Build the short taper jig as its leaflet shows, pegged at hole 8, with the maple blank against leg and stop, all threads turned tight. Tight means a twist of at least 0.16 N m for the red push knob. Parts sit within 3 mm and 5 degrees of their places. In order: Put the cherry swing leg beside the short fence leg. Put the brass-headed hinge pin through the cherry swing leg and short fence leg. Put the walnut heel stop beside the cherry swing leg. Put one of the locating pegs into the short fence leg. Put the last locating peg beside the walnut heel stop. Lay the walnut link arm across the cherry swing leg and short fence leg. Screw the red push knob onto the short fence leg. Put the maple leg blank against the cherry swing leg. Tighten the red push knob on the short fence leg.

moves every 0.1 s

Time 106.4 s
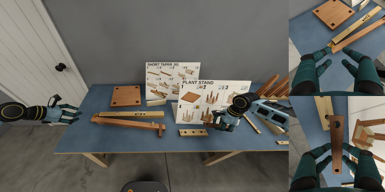C545 R607634321501600500518500598022t519481630i519519631m481519631r481481631e624558248 L407610328542576549576501435025t518521631i519479631m481479631r481521631e370553227 E500545

R424490510500511500500
R424492510500511500500
R423494510500512501500
R424495510500512501500
R423495510501512501500e477506543
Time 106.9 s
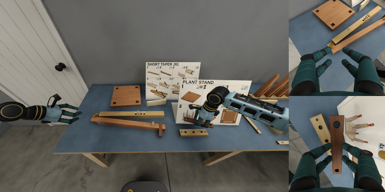C545 R578631325501600500534500594022t519481630i519519631m481519631r481481631e619560261 L407610328542576549576501435025t518521631i519479631m481479631r481521631e371553227 E500545

R424495510501512501500e472504546
R424495510501513501500e467504547
R424495510500513500500
R424494510500512500500
R424494510500512501500
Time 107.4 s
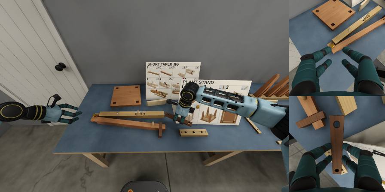C545 R548629331502600500549500587022t519481630i519519631m481519631r481481631e607562280 L407610328542576549576501435025t518521631i519479631m481479631r481521631e371553226 E500545

R424495510501511501500
R424495509501511501500
R424495509501511501500e440505534
R424495509501510501500e437502530
R425497510501509501500
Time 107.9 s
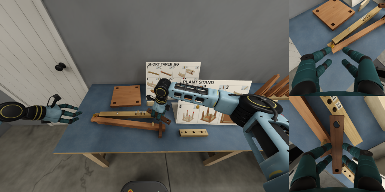C545 R518627335501600499561500579022t519481630i519519631m481519631r481481631e585564294 L407610328542576549576501435025t518521631i519479631m481479631r481521631e371553226 E500545

R434502508501508500500
R445508507501506500500
R464508504501504501500
hold
hold
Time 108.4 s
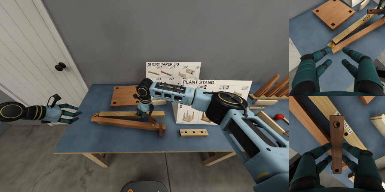C545 R501629338501600499567500575022t519481630i519519631m481519631r481481631e567566300 L408610328542576549576500435025t518521631i519479631m481479631r481521631e371553226 E500545

hold
hold
hold
R502501500501500500500
R503502500
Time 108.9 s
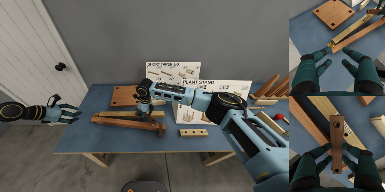C545 R501630338501600500567499574022t519481630i519519631m481519631r481481631e567566300 L407610328542576549576500435025t518521631i519479631m481479631r481521631e371553226 E500545

R503504500
R502505500
R502506500500501500500
R501506499
R501506499
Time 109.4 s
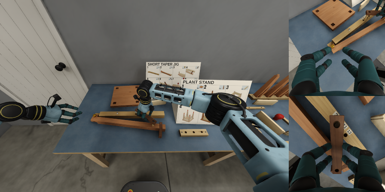C545 R502632338501600500567499574022t519481630i519519631m481519631r481481631e567567299 L407610328542576549576500435025t518521631i519479631m481479631r481521631e371553226 E500545

R501507499
R501509499
R501512499
R501514499
R501515499
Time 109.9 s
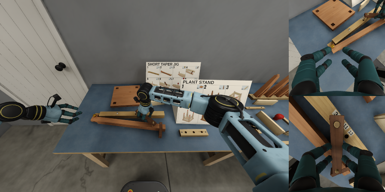C545 R502636338501600500567499574022t519481630i519519631m481519631r481481631e566569299 L407610328542576549576500435025t518521631i519479631m481479631r481521631e371553226 E500545

R501515499
R501515499
R501511499
hold
hold
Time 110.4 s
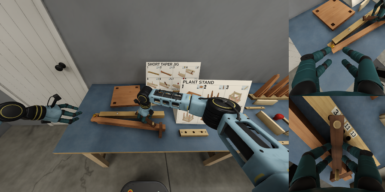C545 R501641338501600500567499574022t519481630i519519631m481519631r481481631e565571299 L407610328542576549576500435025t518521631i519479631m481479631r481521631e371553226 E500545

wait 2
Rt500512496i500480492m500480492r500520492
Rt500504499i500493498m500493498r500507498
Rt500499500i500501500m500501500r500499500
Rt500497500i500503500m500503500r500497500
Rt500495500i500505500m500504500r500495500
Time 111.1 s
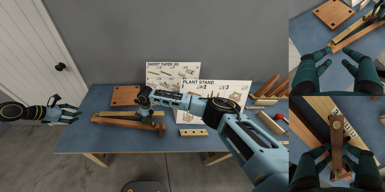C545 R502641339501600500567499574027t519479631i519522631m481522631r481479631e565571299 L407610328542576549576500435025t518521631i519479631m481479631r481521631e371553226 E500545

Rt500493500i500507500m500507500r500492500
Ri500507500m500505500r500492500
Rt500497500i500506500r500492501
Ri500504500
Ri500501500r500495501
Ri500499501
hold
Ri500498500r500497501
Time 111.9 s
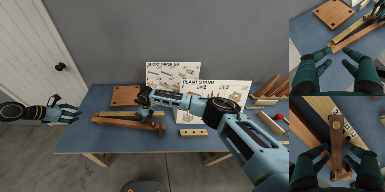C545 R502641339501600500567499574040t519472631i519529631m481528631r481470631e565571299 L407610328542576549576500435025t518521631i519479631m481479631r481521631e371553226 E500545

hold
Rr500499501
R501499499 L504500499t500502500i500498500m500498500r500502500
R501489499r500500501e500492502 L517501500498500502500
R503477499501500500500t500504500i500495500m500495500r500505500 L534503501496500503500r500502500
R513466497503500502500r500506499 L552505502493500506500
R526460495504501504500t500504500i500495500m500495500r500507499 L564508502491500507500
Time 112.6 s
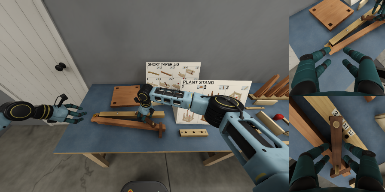C545 R503636338501600501567499574033t519475631i519525631m481524631r481473632e568569299 L415611328540579547576500435029t518523631i519477631m481477631r481523631e371553231 E500545

R544462492506502507500t500499500i500499500m500499500r500502499 L571508502490500509500
R558467491507502509500t500504499i500492498m500492498r500509498 L574509503489500510500
R568473489509503510500t500503500i500498500m500498500r500503500e580487467 L575509503489500510500
R572478488509503511500t500506499i500491498m500490498r500509498 L575509503488500511500e523505583
R574481487510503511500t500500501i500502501m500502501r500499501 L575508503487500511500e534505586
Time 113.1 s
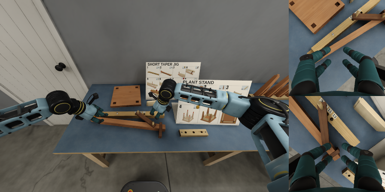C545 R522623335489599513570498572022t519480630i519518630m481518630r481481630e594563289 L443616329529590533575500434029t518523631i519477631m481477631r481523631e374556256 E500545

R574482487511503512500t500499501 L574508503487500512500e546503587
R574483487511504512500 L575509502487500512500e556504583
R574483487512504512500 L575509502487500511500e566502577
R574483487512504512500 L575510502487500511500
R574483487512503512500 L575509502488500510500
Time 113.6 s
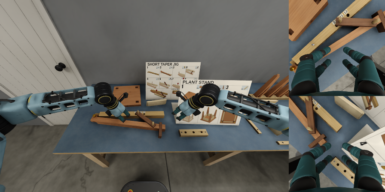C545 R550616331475592529573499568026t519479631i519521631m481521631r481479631e619559261 L471620330514598516576500435029t518523631i519477631m481477631r481523631e395556287 E500545

R573483487512503511500 L574511502489500510500
R573483487512503511500 L572512501490500509500
R573483488511503510500 L563516501491500507500
R572484488510503509500 L551518500493500505500e563509516
R564491490509503507500 L533515500496501503500
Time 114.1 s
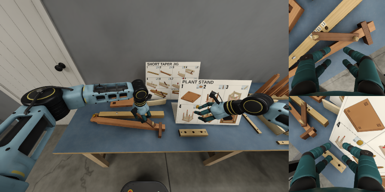C545 R578610326463582543576500565026t519479631i519521631m481521631r481479631e625552231 L497625330501600501576500435029t518523631i519477631m481477631r481523631e425560302 E500545

R553498491508503506500
R535502494
hold
hold
L499500499
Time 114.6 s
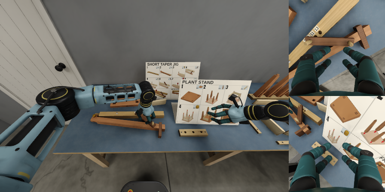C545 R592610324460577550577499563026t519479631i519521631m481521631r481479631e624549223 L501628330500600500575500434029t518523631i519477631m481477631r481523631e430561303 E500545

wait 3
R499499499
R498499499
L498500499
R497499499
hold
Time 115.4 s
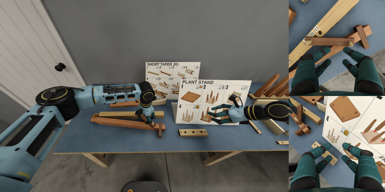C545 R592610324460577550578499563026t519479631i519521631m481521631r481479631e624549223 L501628330500600500575500434029t518523631i519477631m481477631r481523631e430561302 E500545

hold
R499499499
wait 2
B500499500
B500496500
B500493500
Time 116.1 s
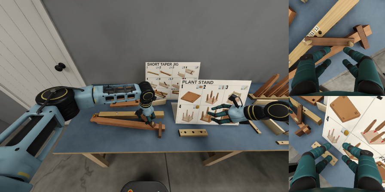C545 R592610324460577550578499563026t519479631i519521631m481521631r481479631e625549223 L501628330500600500575500434029t518523631i519477631m481477631r481523631e431561302 E500545

B500489500
B500484500
B500480500
B500476500
B500472500
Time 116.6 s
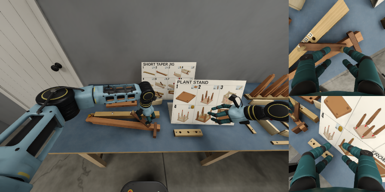C545 R592610324460577550578499563026t519479631i519521631m481521631r481479631e624549223 L501628330500600500575500434029t518523631i519477631m481477631r481523631e431561302 E500545

B500469500
B500466500
B500462500
B501458500
B501455500
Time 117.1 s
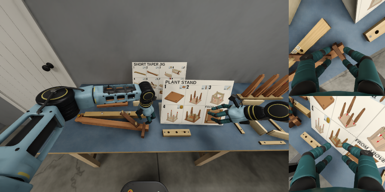C545 R592610324460577550578499563026t519479631i519521631m481521631r481479631e625549223 L501628330500600500575500434029t518523631i519477631m481477631r481523631e431561303 E500545

B500452500
B500450500
B500447500
L499499499 B500445499
B500443500
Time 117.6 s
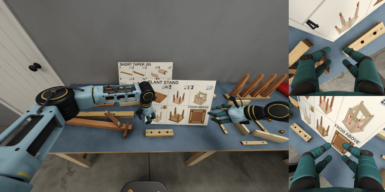C545 R592610324460577550578499563026t519479631i519521631m481521631r481479631e624549223 L501628330500600500575500434029t518523631i519477631m481477631r481523631e431561303 E500545

B500441500
B500438500
B501437500
B501436500
B500435499
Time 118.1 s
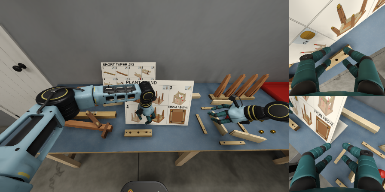C545 R592610324460577550578499563026t519479631i519521631m481521631r481479631e624549223 L501628330500600500575500434029t518523631i519477631m481477631r481523631e430561303 E500545

B500434499
B500434500
B500434500
B500434500
B501434500
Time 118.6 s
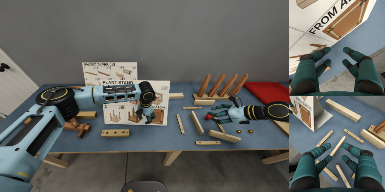C545 R592610324460577550578499563026t519479631i519521631m481521631r481479631e624549223 L501628330500600500575500434029t518523631i519477631m481477631r481523631e430561303 E500545

B501434500
B500435500
B500436500
B500437500
B500438500
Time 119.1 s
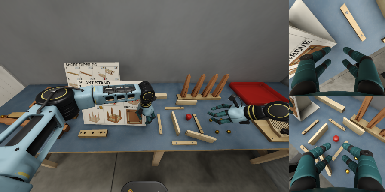C545 R592610324460577550578499563026t519479631i519521631m481521631r481479631e624549223 L501628330500600500575500434029t518523631i519477631m481477631r481523631e430561303 E500545

B500440500
B501443500
B501445500
B500447500
B500449500
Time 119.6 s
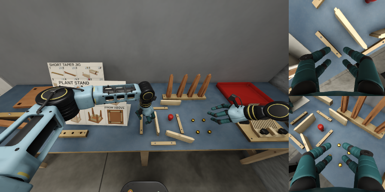C545 R592610324460577550578499563026t519479631i519521631m481521631r481479631e624549222 L501628330500600500575500434029t518523631i519477631m481477631r481523631e430561302 E500545

B500452499
B500455499
B500459500
B500462500
B500465500
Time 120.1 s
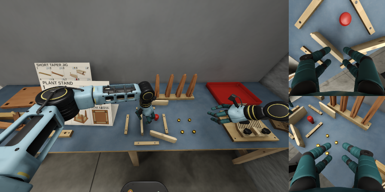C545 R592610324460577550578499563026t519479631i519521631m481521631r481479631e624549223 L500628330500600500575500434029t518523631i519477631m481477631r481523631e429561302 E500545

B500469500
B500473500
B500476500
B500480500
B500484500
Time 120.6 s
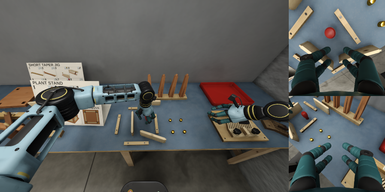C545 R592610324460577550578499563026t519479631i519521631m481521631r481479631e624549223 L500628330500600500575500434029t518523631i519477631m481477631r481523631e429561302 E500545

B500488500
B500492500
hold
hold
hold
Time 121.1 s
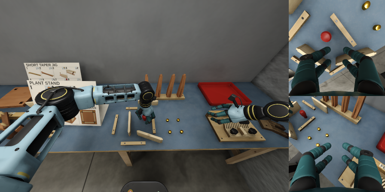C545 R592610324460577550578499563026t519479631i519521631m481521631r481479631e624549223 L500628330500600500575500434029t518523631i519477631m481477631r481523631e430561302 E500545

L498502515500499500500
L499506529
L499514538500498500500
L498519536
L497517525
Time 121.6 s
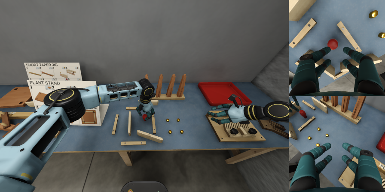C545 R592610324460577550578499563026t519479631i519521631m481521631r481479631e624549223 L501631340500600499576500435029t518523631i519477631m481477631r481523631e435563303 E500545

hold
L498504504
hold
hold
hold
hold
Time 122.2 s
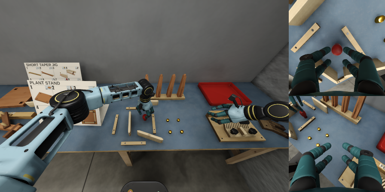C545 R592610324460577550578499563026t519479631i519521631m481521631r481479631e624549222 L500634344500600500576500436029t518523631i519477631m481477631r481523631e437564302 E500545

hold
L500499499
hold
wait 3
L499509499
L499518498
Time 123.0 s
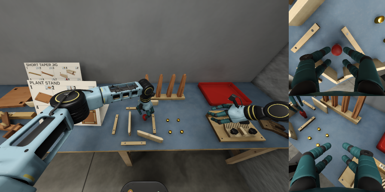C545 R592610324460577550578499563026t519479631i519521631m481521631r481479631e624549223 L501634344500600500577500436029t518523631i519477631m481477631r481523631e437565302 E500545

L499525498501499500500
L499525498
L499518498
hold
L499504499500500499500
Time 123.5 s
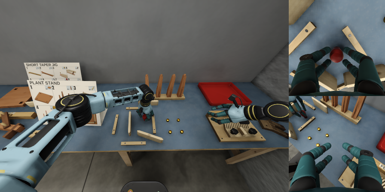C545 R592610324460577550578499563026t519479631i519521631m481521631r481479631e624549222 L501642343500600500577500436029t518523631i519477631m481477631r481523631e439569301 E500545

Lt500494500i500505500m500505500r500495500
hold
Lt500494500i500505500m500505500r500495500
Lt500494500i500505500m500506500r500495500
Lt500494500i500505500m500505500r500495500
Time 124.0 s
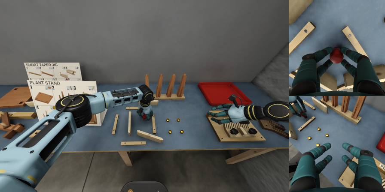C545 R592610324460577550578499563026t519479631i519521631m481521631r481479631e624549223 L501643344501600500577500436017t518516631i519483631m481483631r481517631e439569301 E500545

Lt500499500i500505500m500501500r500495500
Lt500498499i500503499m500504499r500497499
Lt500494498i500508497m500510497r500492497
Lt500490496i500513495m500515494r500487495
Lt500490496i500514494m500516493r500485494
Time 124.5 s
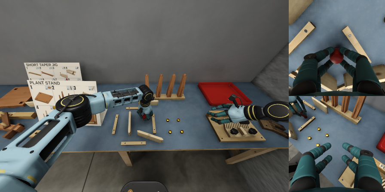C545 R592610324460577550578499563026t519479631i519521631m481521631r481479631e624549223 L501643344501600500577500436010t519512631i519486631m481485631r481514631e439569301 E500545

hold
hold
L499493499
L497486498e496490502
L489472497
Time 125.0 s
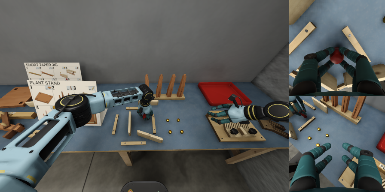C545 R592610324460577550578499563026t519479631i519521631m481521631r481479631e624549222 L501641344501600500577500436009t519512631i519487631m481486631r481513631e438568302 E500545

L477462496
L460458493
L445462491
L433471490e438483487
L427478489e437485481
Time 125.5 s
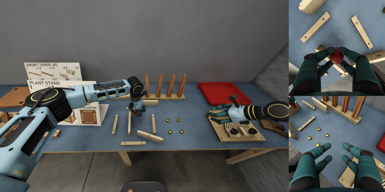C545 R592610324460577550578499563026t519479631i519521631m481521631r481479631e624549222 L486628342501600501577500436009t519512631i519487630m481486631r481513631e421560301 E500545

L424485488499501501500e439488476
L423489488e440491470
L422491488e446493468
L422492488e448495463
L422493488e452495460
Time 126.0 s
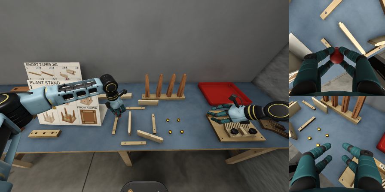C545 R592610324460577550578499563026t519479631i519521631m481521631r481479631e624549222 L457623338500600501576500436009t519512631i519487630m481486631r481513631e397557290 E500545

L422493487e456495458
L422494488e460495456
L422494487e465496456
L422493488e470496457
L422493488
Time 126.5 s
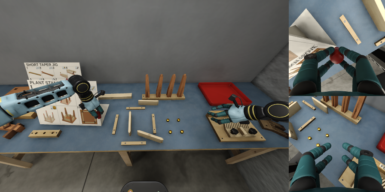C545 R592610324460577550578499563026t519479631i519521631m481521631r481479631e625549223 L427620335501600501576500436009t519512631i519487630m481486631r481513631e381555273 E500545

L422493488499501501500
L422493488i501512495m501513495r501487494
L423493488
L423493488
L423494488
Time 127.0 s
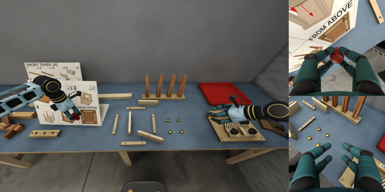C545 R592610324460577550578499563026t519479631i519521631m481521631r481479631e625549223 L397618331500600500576500435009t519512631i519487631m481486631r481513630e374554258 E500545

L425495488
L432501489
L444507490
L462508493i501512495m501513495r501487495
Li501512495m501513495r501487495
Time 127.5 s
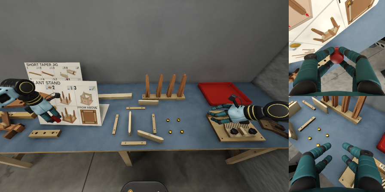C545 R593610324460577550578499563026t519479631i519521631m481521631r481479631e625549223 L372619328501600500576499435009t519512631i519487631m481486631r481513630e372554252 E500545

Li501512495m501513495r501487495
Li501512495m501513495r501487495
Li501512495m501513495r501487495
Lt499492497i501512495m501513495r501487495
Li502512495m502513495r501487495
Li502512495m502513495r502487494
Li502512495m502513495r502487494
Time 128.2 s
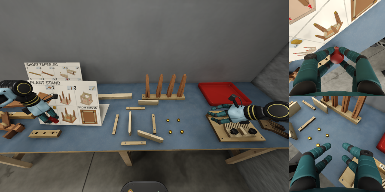C545 R592610324460577550578499563026t519479631i519521631m481521631r481479631e625549223 L370619328500600500576500435009t519512631i519487631m481486631r481513630e372554252 E500545

L501499500i502512495m502513495r502487494
Li502512495m502513495r502487495
Li502512495m502513495r502487495
L501500499i502512495m502513495r502487495
Li502512495m502513495r502487495
Li502512495m502513495r502487495
Li502512495m502513495r502487495
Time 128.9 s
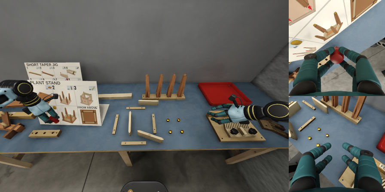C545 R592610324460577550578499563026t519479631i519521631m481521631r481479631e625549223 L370619328500600500576500435009t519512631i519487631m481486631r481513631e372555252 E500545

Li502512495m502513495r502487495 B500501500
L500499499i502512495m502513495r502487495 B501506500
Li502512495m502513495r502487494 B502513500
Lt498492497i502512495m502513495r502487494 B504520500
Li502512495m502513495r502487494 B505527501
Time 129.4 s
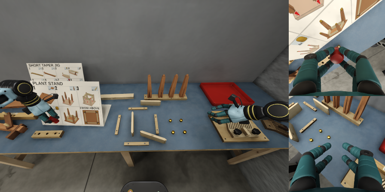C545 R592610325460577550578499563026t519479631i519521631m481521631r481479631e625550223 L370619328499600500576500435009t519512631i519487631m481486631r481513630e373555252 E500545

Li502512495m502513495r502487495 B506534501
Li502512495m502513495r502487495 B507540501
Li502512495m502513495r502488495 B508545501
Li502512495m502513495r502487495 B509550501
Li502512495m502513495r502487495 B510555501
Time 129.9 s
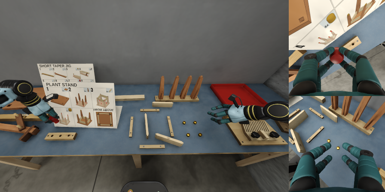C545 R592610324460577550578499563026t519479631i519521631m481521631r481479631e627549223 L370619328500600500576500435009t519512631i519487631m481486631r481513631e375555252 E500545

Li502512495m502513495r502487495 B510559501
Li502512494m502513494r502487494 B511562502
Li502512494m502514494r502487494 B511565502
Li502512495m502513495r502487495 B512567502
Li502512495m502513494r502488494 B512569501
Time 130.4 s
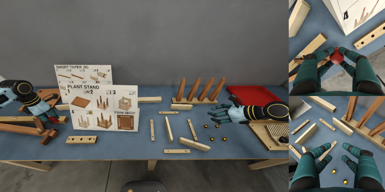C545 R592610324460577550578499563026t519479631i519521631m481521631r481479631e628549222 L370619328500600500576500435009t519512631i519487630m481486631r481513630e376555251 E500545

Li502512495m502513494r502488494 B512570501
Li502512495m502513494r502487494 B512570502
Li502512495m502513495r502487495 B512569502
Li502512495m502513495r502488495 B512567501
Li502512495m502513495r502488495 B512565501
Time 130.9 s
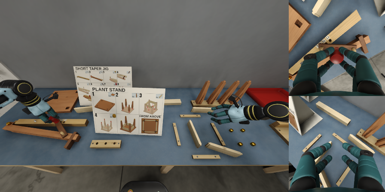C545 R593610324460577550578499563026t519479631i519521631m481521631r481479631e629549222 L370620328500600500576500435009t519512631i519487630m481486630r481513630e376554251 E500545

Li502512495m502513495r502487495 B511562502
Li502512495m502513495r502487495 B510559502
Li502512495m502513495r502487495 B509555501
Li502512495m502513495r502487495 B509550501
Li502512495m502513495r502487495 B508544501
